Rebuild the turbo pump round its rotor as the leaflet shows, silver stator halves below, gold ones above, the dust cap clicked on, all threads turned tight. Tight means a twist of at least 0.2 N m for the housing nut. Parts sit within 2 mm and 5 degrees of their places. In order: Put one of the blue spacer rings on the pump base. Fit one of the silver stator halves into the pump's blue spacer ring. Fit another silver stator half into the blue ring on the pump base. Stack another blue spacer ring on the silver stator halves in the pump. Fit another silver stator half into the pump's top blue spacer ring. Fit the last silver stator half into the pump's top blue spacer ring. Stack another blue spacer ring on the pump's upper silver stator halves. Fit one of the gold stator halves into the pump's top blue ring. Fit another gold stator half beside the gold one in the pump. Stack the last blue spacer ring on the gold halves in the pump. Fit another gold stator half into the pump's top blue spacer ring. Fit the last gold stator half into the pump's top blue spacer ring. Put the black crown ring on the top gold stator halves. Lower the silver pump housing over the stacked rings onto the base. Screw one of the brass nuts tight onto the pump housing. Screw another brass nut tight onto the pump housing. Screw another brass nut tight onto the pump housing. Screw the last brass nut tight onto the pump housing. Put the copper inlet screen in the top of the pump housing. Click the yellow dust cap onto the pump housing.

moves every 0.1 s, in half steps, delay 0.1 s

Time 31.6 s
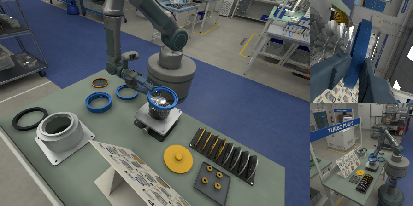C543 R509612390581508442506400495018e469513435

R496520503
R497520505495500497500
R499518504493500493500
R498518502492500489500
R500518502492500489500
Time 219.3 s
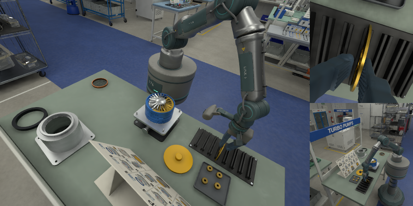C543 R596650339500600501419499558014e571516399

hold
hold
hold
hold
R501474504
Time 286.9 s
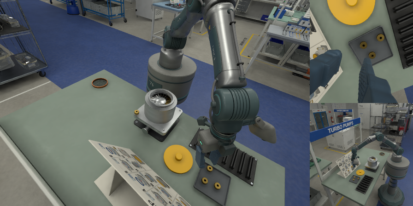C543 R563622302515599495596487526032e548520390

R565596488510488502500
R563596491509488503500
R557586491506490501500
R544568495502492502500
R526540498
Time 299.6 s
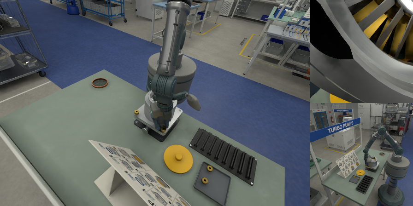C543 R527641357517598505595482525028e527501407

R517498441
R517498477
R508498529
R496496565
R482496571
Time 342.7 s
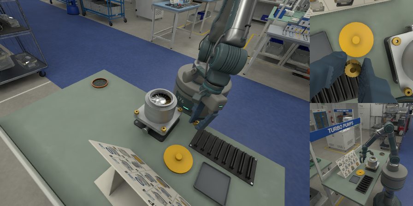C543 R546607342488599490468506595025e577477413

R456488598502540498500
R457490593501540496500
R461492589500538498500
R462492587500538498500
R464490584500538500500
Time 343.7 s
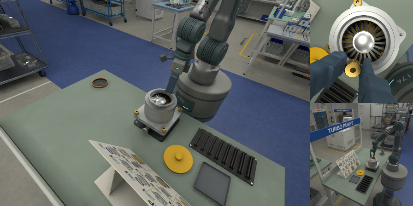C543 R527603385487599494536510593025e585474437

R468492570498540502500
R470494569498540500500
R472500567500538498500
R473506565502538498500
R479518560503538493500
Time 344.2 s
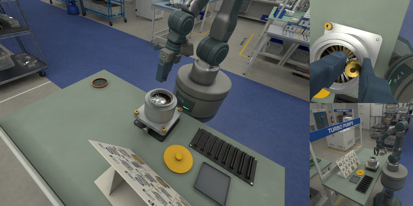C543 R519602402487599496566511575025e588474439

R484528555504536489500
R491544546506534485500
R495558537509532480500
R502572530510528474500
R506578523508524474500
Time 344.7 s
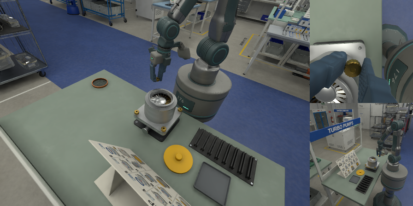C543 R517615413503600504585496552025e570475431

R508580513507518479500
R509576505506512487500
R507566495503508493500
R505552491
R503528493
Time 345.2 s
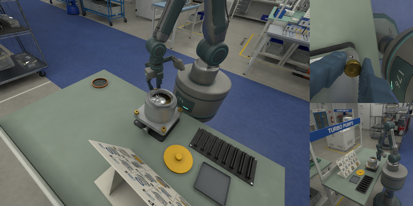C543 R518632414515599507589484542025e549482424

hold
hold
hold
hold
hold
hold
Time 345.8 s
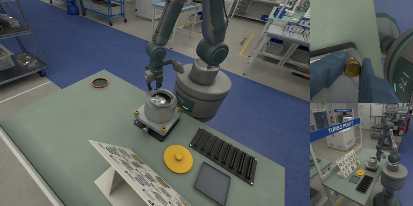C543 R518635413514599507589484542025e545484422

R504498499
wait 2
R502498500
hold
R502504500
R502516502
R502522502
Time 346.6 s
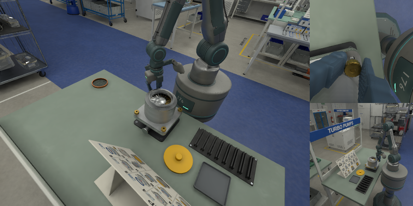C543 R518636413514599507589484542025e543485421

R502520502
R502516502
R504512501
R504508499500506500500
R504502499500516500500
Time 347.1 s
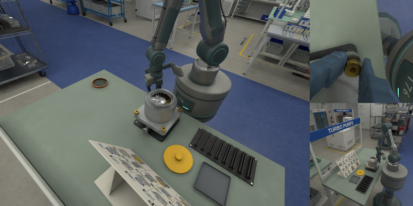C543 R518640413515599507589484542025e539487420

R504500499500526500500
R506500499500530500500
R506500499500530500500
R506500499500530500500
R504500499500524500500
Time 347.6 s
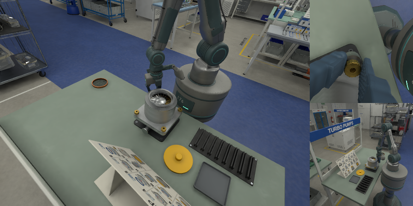C543 R519641413515599504596484523025e539487420

hold
hold
R504500501500500500510
R504498501500500500503
R508496499501502496500
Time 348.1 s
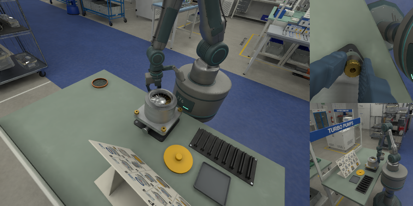C543 R519641412515599502598485513024e539487421

R510494502501502494500
R502496528
R496496551
R492498529
R491498483
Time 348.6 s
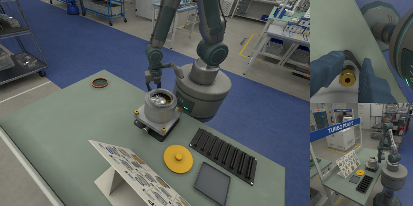C543 R519640418518598501597482512028e537487425

R501500439
R511498428
R513498452
R515498494
R510498543
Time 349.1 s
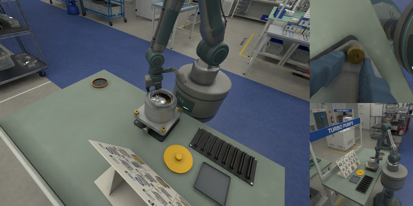C543 R521640407518598503598482513028e539487418

R498498571
R494498566
R489498536
R491498481
R499500441
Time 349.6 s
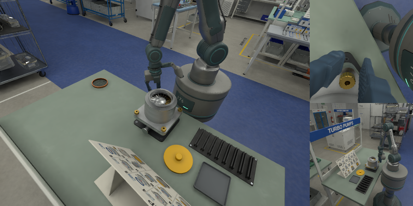C543 R518640418518598501598482513028e537487425

R512500431
R512498448
R513498494
R512498539
R500498569
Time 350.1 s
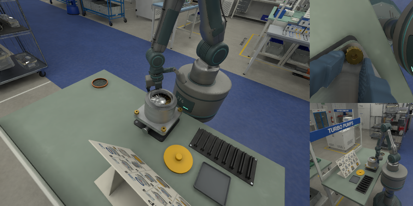C543 R520641408518598503598482513029e539487418

R494498570
R491500534
R490500487
R498500444
R512498429
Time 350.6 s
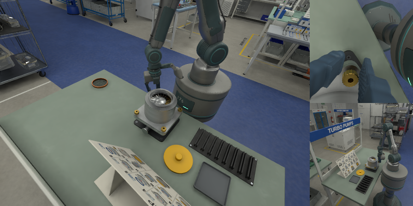C543 R519641414519598502597481513028e537488421

R512498448
R514498488
R510498537
R500498569
R494498568
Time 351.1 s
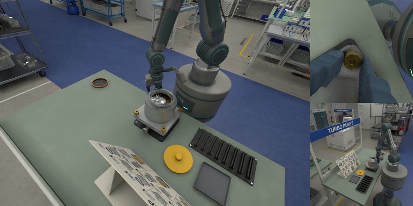C543 R520641413518598502598482513029e538487421

R490498540
R490498489
R498500448
R512500431
R512498442
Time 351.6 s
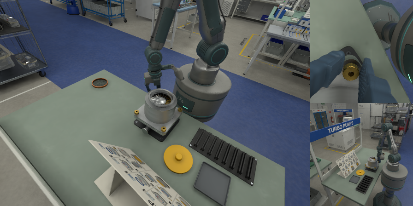C543 R519641410518598503597481513028e537488419

R514498486
R513500532
R502500566
R495498572
R492498540
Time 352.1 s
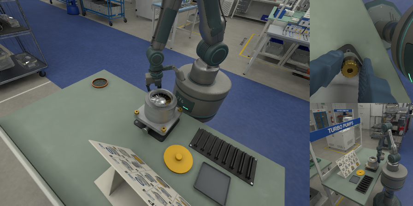C543 R520641417518598501598482513028e537487424

R489498494
R496500448
R510500430
R512500444
R515498482
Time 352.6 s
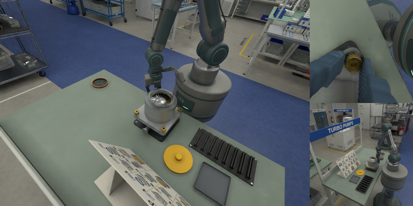C543 R520641408518598503597481513028e537488419

R511500531
R504498564
R496498569
R491498546
R491500495
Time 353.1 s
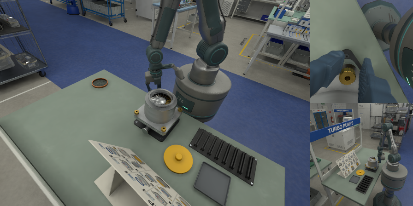C543 R519641418518598501597482513028e537487424

R495500450
R510500432
R513498439
R513498482
R514500524
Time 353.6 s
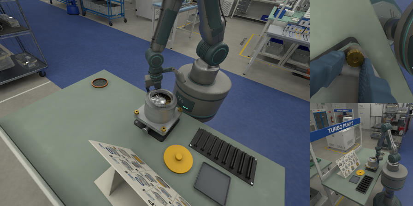C543 R520641407518598501598482512028e538488418

R505500560
R495500574
R491498546
R490498501
R497498454
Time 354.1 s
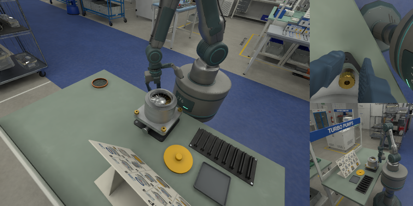C543 R519641418518598501598482513028e536487424

R508498432
R511498440
R514498474
R514500524
R505500562
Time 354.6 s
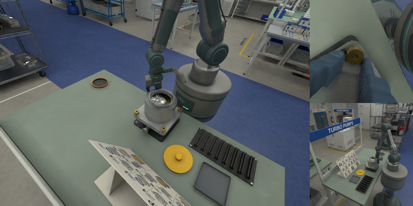C543 R520641407518598501598482512028e538488418

R496500571
R491500550
R493500493
R496498444
R502498443
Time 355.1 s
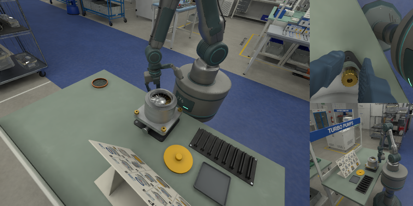C543 R519641413519598502597481513028e536488421

R496498470
hold
hold
R497498507
R499498508
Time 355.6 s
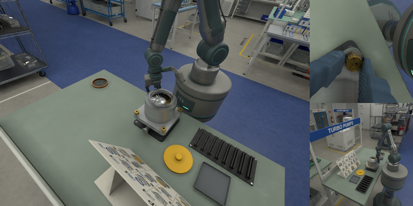C543 R519641410519598503597481513028e537488419

R504498489
R507498469
R512498486
R513500520
R507500558
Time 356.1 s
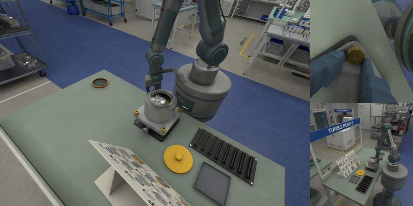C543 R520641408518598502598482512029e538488419

R497500575
R492500552
R489500510
R493498456
R508498430
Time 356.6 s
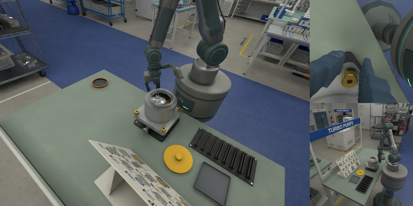C543 R518641417519598502597481513028e536488424

R513498435
R516500469
R513500522
R507500560
R496500571
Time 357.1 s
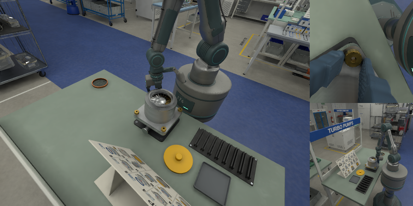C543 R520641410518598501598482513029e538488419

R490500554
R493500497
R496498444
R502498443
R495498466
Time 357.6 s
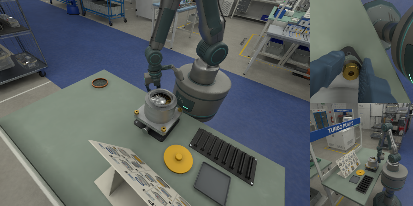C543 R519641411518598502597482513028e537488419

hold
hold
R497500509498484502500
R500500516498472502472
R500498516498476502500
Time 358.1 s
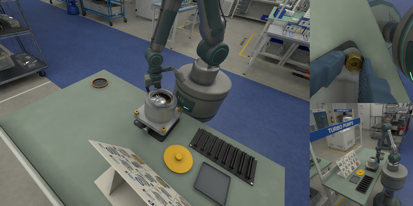C543 R519642411518598504596481522026e537488419

hold
hold
R503498508500502500500
R501498504500516500500
R496498503502532500500
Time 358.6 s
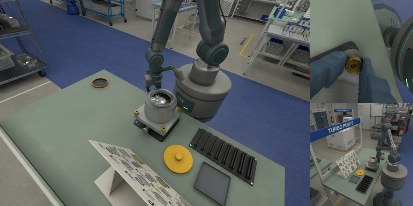C543 R519642411518598504595482525025e537488419

R494498501502540500500
R492498499502542500500
R491498497500542500500
R489498496500544500500
R489498496500544502500
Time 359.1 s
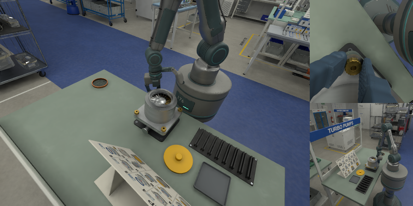C543 R519641411519598499597481489025e536488421

R489498496500546502500
R488498498498544502500
R488498500498542502500
R488500502498528502500
hold
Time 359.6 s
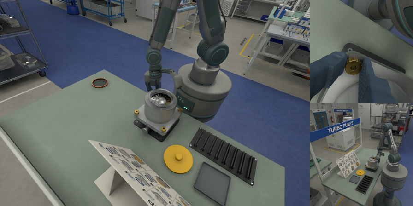C543 R519641409517598493588481457024e536488423

hold
R490500501500506502500
R488500502500510502500
R488500502500512502500
R488500502501512504500
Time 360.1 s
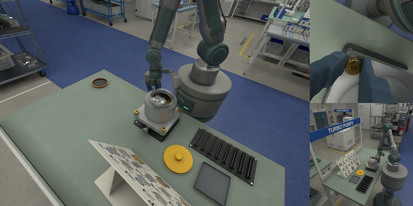C543 R519641409518598492586481452024e536488423

R488500502501512504500
R490500501498510502500
hold
R490500503
R490500503500504502500
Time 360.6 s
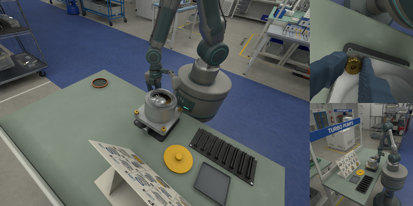C543 R519641409517598491583481448024e536488423

hold
hold
R490500503500502502510
R490500503500502502508
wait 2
R490496503
